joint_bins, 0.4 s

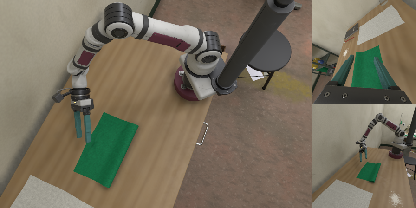R joints 17 52 96 -81 -76 -76, 489 74 116, 32 82 -47, 51 -57 -65, 60. Camera 296 300 927, -11 -28 -95, -92 38 -1

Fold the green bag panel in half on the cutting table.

128 125 127 127 127 132 190
